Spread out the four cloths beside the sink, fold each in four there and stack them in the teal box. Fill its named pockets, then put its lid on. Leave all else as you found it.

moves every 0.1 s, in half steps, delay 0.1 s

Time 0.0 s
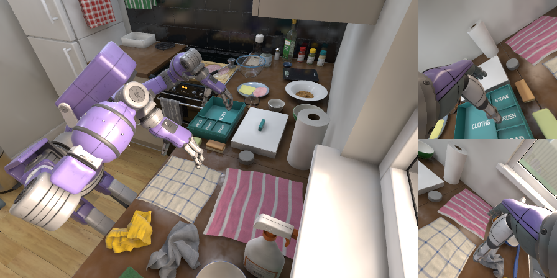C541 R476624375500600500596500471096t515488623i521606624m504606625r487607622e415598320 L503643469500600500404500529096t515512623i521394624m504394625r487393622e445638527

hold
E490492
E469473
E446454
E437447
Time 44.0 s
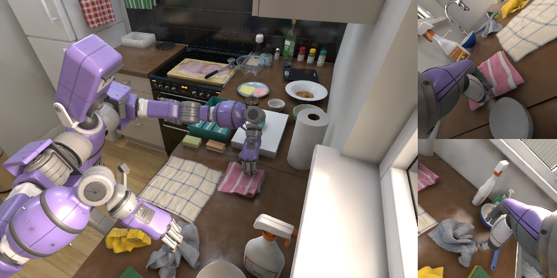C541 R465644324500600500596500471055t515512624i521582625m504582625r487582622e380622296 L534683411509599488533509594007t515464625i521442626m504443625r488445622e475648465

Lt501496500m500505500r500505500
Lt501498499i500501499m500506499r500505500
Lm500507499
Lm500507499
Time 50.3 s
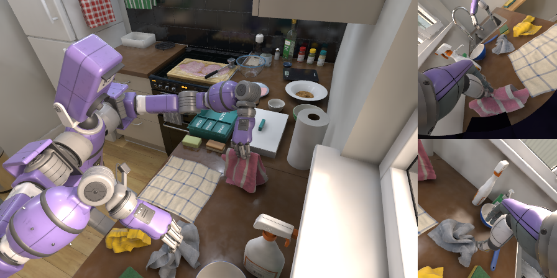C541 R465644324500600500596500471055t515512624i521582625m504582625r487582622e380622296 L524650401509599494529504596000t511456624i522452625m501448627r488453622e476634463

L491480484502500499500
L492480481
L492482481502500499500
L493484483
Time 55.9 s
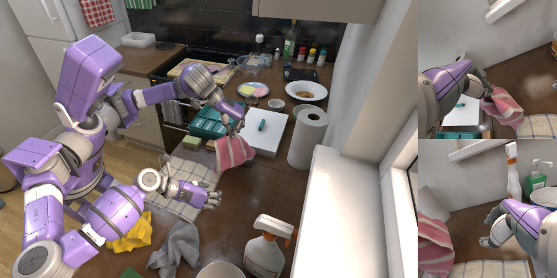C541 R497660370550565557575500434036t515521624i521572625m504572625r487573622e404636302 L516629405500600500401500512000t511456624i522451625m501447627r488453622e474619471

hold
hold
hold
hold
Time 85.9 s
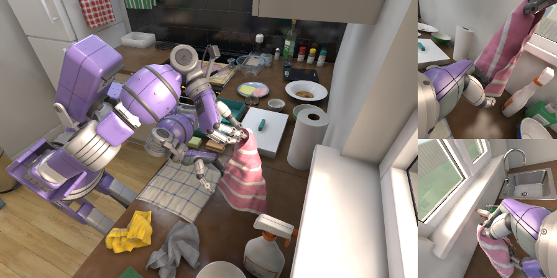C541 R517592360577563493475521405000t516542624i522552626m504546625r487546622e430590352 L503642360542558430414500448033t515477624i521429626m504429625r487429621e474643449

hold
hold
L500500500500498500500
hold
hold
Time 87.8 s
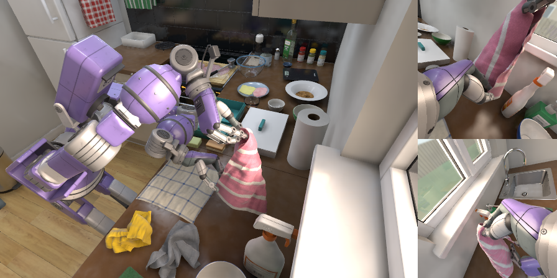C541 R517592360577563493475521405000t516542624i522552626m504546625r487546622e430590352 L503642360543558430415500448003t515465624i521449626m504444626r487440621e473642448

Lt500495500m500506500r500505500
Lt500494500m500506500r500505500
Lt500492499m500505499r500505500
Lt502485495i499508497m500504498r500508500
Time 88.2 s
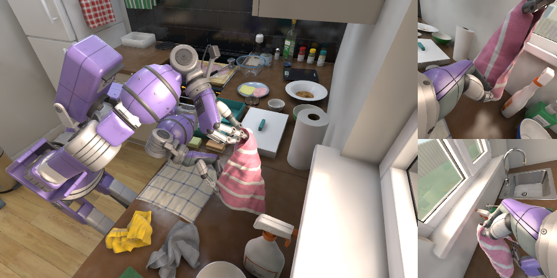C541 R517592360577563493475521405000t516542624i522552626m504546625r487546622e430590352 L503642360543558430415500448000t514463626i521451625m504451626r487446621e473642448

Lt504470487i498516493m501508495
Lt506459478i496523488m501512493
Lt506458477i497524487m501512493
hold
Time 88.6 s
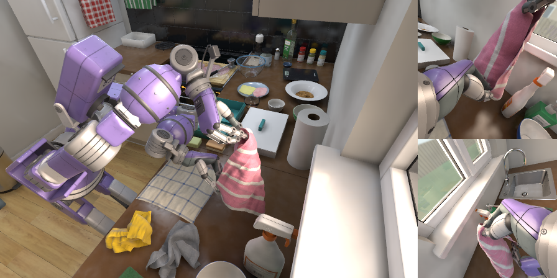C541 R517592360577563493475521405000t516542624i522552626m504546625r487546622e430590352 L503642360543558430415500448000t515461625i521452625m505451626r487453621e473642448

hold
hold
hold
hold
hold
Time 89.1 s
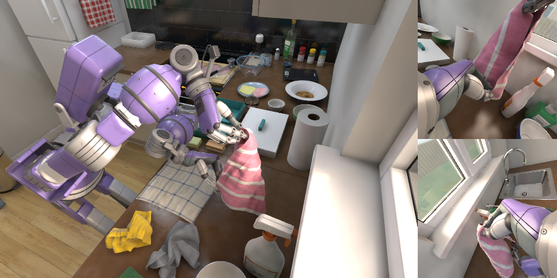C541 R517592360577563493475521405000t516542624i522552626m504546625r487546622e430590352 L503642360543558430415500448000t515461625i521451625m505451626r487453621e473642448

hold
hold
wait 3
R499500498500496500500 L502498506500502500500
R499502496500492500500 L504494513502506499500
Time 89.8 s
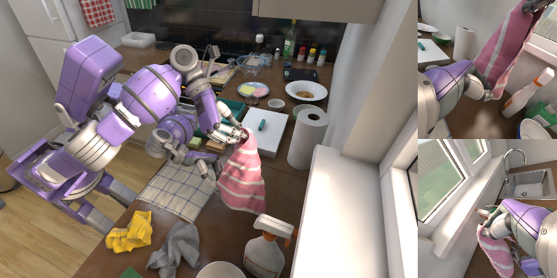C541 R517592360577563493475521405000t516542624i522552626m504546625r487546622e430590352 L503642360543558430415500448000t515461625i521451625m505451626r487453621e473642448

R496502495499486502500 L504492522502508501500
R496502493497482503500 L506488527505510503500
R493502492497478503500 L507486531507512502500
R493504490497476505500 L510484534507514502500
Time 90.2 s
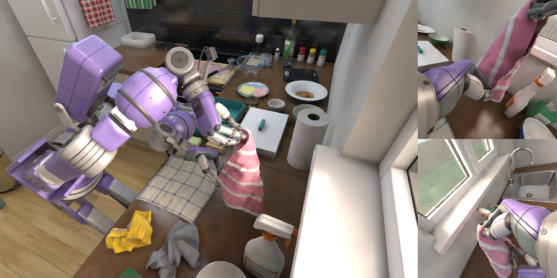C541 R517592359577564500484519403000t516542624i522552626m504546625r487546622e429590347 L504640364538559429412500453000t515461625i521451625m505451626r487453621e474642453

R493504490497474505500 L510484534507514502500
R493504492495474506500 L511484536506514500500e503486545
R493506490495474504500 L510484534506514500500
R493506490495474504500 L510482534509512502500
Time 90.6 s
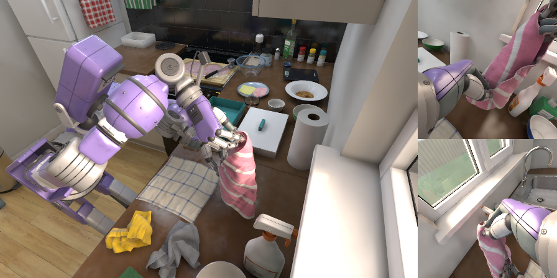C541 R515593358573567512502516401000t516542624i522552626m504547625r487546622e425592338 L506637371530563429407502462000t515460625i521451625m505451626r487453621e475641463

R493504490495476504500 L512482532509512502500
R493504492495476504500 L512482532508514500500
R493506492493474504500 L510482533508514500500
R494506493493476504500 L509482529508514500500
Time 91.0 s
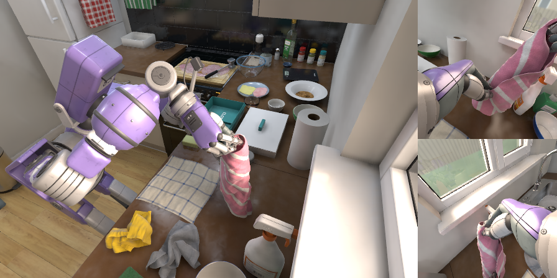C541 R513595356568569523520512403000t516542624i522552626m504547625r487546622e422594331 L508633379523568430404504472000t515460625i521451625m505451626r487453621e475638471

R493506492493476504500 L511482528506512500500
R493506492494476502500 L511482528508512500500
R493506492492476502500 L509482529508512498500e495484531
R494506493492474502500 L508480527508512498500
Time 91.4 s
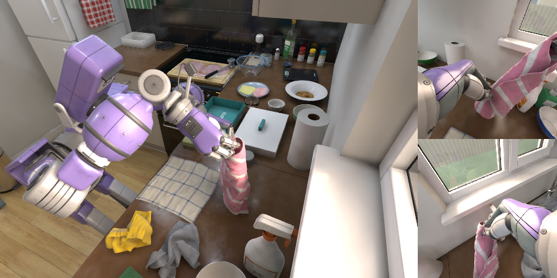C541 R512596355562573531537508407000t516542624i523552626m504547625r487546622e419597325 L510629385517572433402505481000t515460625i521451625m505451626r487453621e475636477

R492506494492474502500 L508480527508514498500
R491508492492476500500 L509482524508514498500
R494506493492476500500 L511480524508512498500
R494508493492476500500 L509480524508512498500
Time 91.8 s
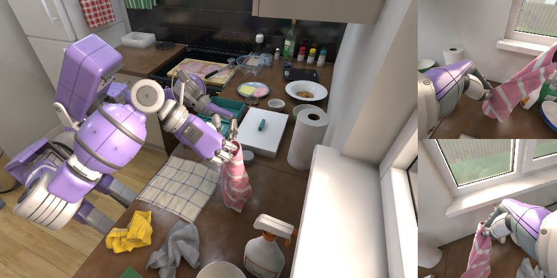C541 R510598353554575537553503416000t516543624i523552626m504547625r487546622e416599320 L511625391512575435401508491000t515460625i521451625m505451626r487453621e474633482

R492508494490478501500 L509480524507512496500
R492508494490476501500 L509478522509512495500
R493508496490476501500 L508478521510512497500
R492510494490476501500 L510478520510512497500
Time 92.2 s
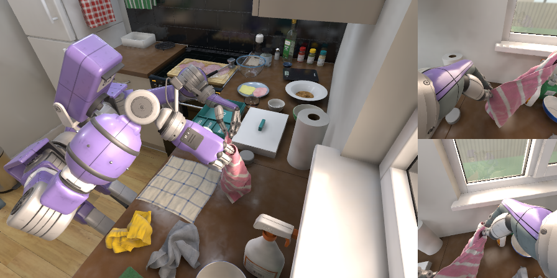C541 R508599352547579540568498426000t515543624i523552626m504547625r487546622e414602316 L513621396508579439401511501000t515460625i521451625m505451626r487453621e473631486

R493510496490478501500 L511480522507512496500
R493510496488478502500 L511478522507510496500
R493510496487476500500 L510478520509510495500
R491510497487476500500 L510478518509512495500
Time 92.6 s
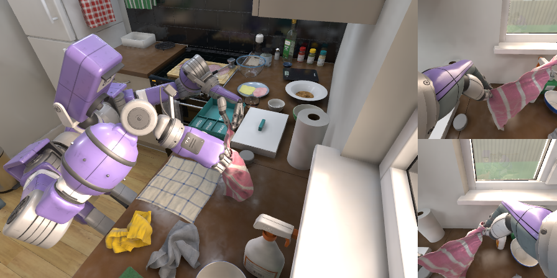C541 R506602352539582541579493439000t515543624i523552626m504547625r487546622e412605314 L515616401505583444401513510000t515460625i521451625m505451626r487453621e472628487

R490512495487478500500 L510478518509512495500
R492510494487478500500m502488493 L510476518509510495500
R493510496489478499500 L509478516509510495500
R493510498489480499500 L508480514507510496500
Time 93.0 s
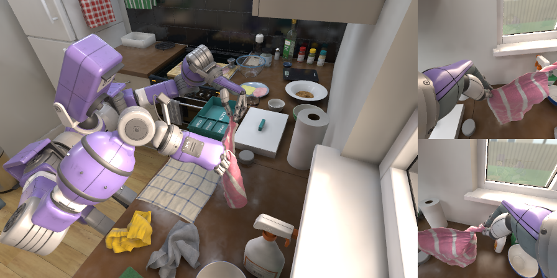C541 R504604351532586539589487456000t515543624i523552626m504547625r487546622e410607311 L517612405504586449403516520000t514459625i521451625m505451626r487453621e472625487

R493510498489484499500 L508482512507508496500
R493506498491486498500 L507486508505506496500
R495504497494490500500 L504488507503504497500
R498504499498494501500 L503492503504504499500
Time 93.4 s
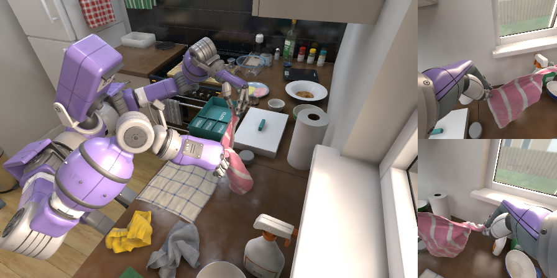C541 R502607350528589536594483470000t515543624i523552626m503547625r487546622e409609310 L519608408503589454405517527000t514459625i521451625m505451626r487453621e471622486

R500502500498496501500 L501496502502502499500t506461478
hold
R500500500500500500500 L501500502
hold
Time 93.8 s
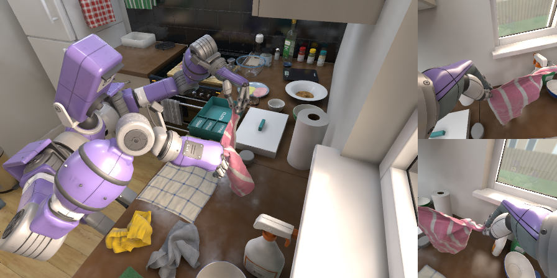C541 R502607350527589536594483472000t515543624i523552626m503547625r487546622e409610310 L519607408503589455406517528000t514459625i521451625m505451626r487453621e471621486

hold
hold
hold
hold
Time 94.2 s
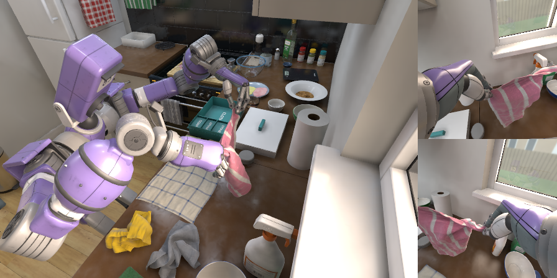C541 R502607350527589536594483472000t515543624i523552626m503547625r487546622e409610310 L519607408503589455406517528000t514459625i521451625m505451626r487453621e471621486

hold
hold
hold
hold
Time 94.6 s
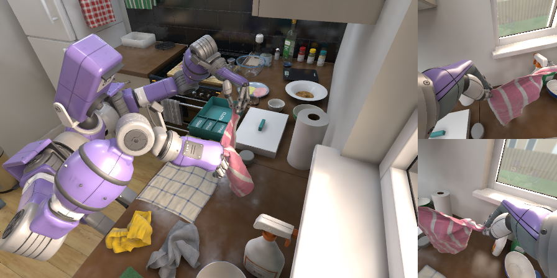C541 R502607350527589536594483472000t515543624i523552626m503547625r487546622e409610310 L519607408503589455406517528000t514459625i521451625m505451626r487453621e471621486

hold
hold
hold
hold
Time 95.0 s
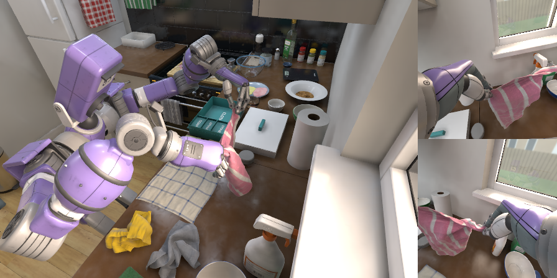C541 R502607350527589536594483472000t515543624i523552626m503547625r487546622e409610310 L519607408503589455406517528000t514459625i521451625m505451626r487453621e471621486

hold
hold
hold
hold
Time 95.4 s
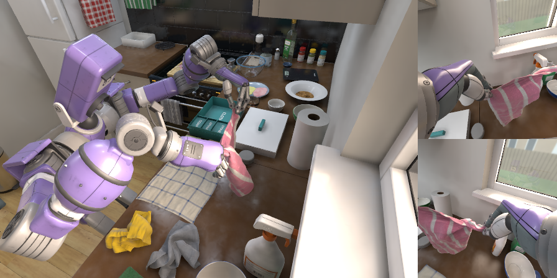C541 R502607350527589536594483472000t515543624i523552626m503547625r487546622e409610310 L519607408503589455406517528000t514459625i521451625m505451626r487453621e471621486

hold
hold
hold
hold
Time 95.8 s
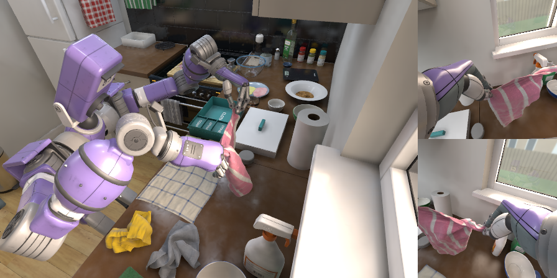C541 R502607350527589536594483472000t515543624i523552626m503547625r487546622e409610310 L519607408503589455406517528000t514459625i521451625m505451626r487453621e471621486

hold
R499508498504500499500 L499494498498500501500
R498520494508498500500 L498488492497502503500
R498532492513498500500 L496480487493502504500
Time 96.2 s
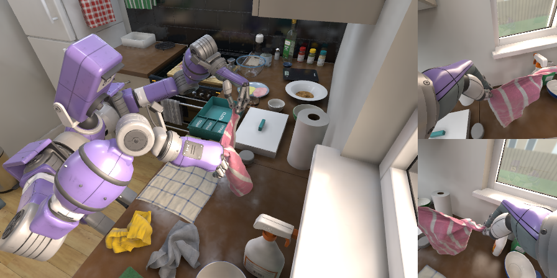C541 R502608350527589537594483471000t515543624i523552626m503547625r487546622e409610309 L519606408503589454406517528000t514459625i521451625m505451626r487453621e471621486

R498542492516498499500 L497472482491502505500
R500550494519496501500e479534477 L494468479489502505500e498482486
R500554494523496499500 L492468473487502506500
R498554494525498499500 L492470473487502506500
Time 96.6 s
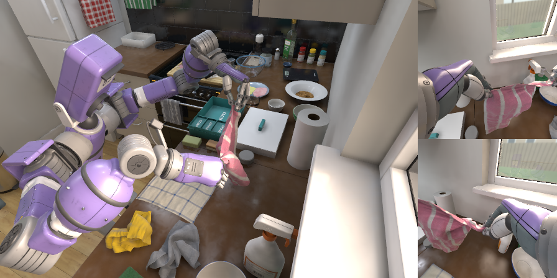C541 R502616349526584548595486472000t515543624i523552626m503547625r487546622e406617305 L518601404499586449405516528000t514459625i521451625m505451626r487453621e472618483

R498554494525498501500 L491470469489502505500
R501552498525498501500 L491472469489502505500
R502550501525498499500 L491474469489502505500
R505548509525498499500 L492476467491500505500
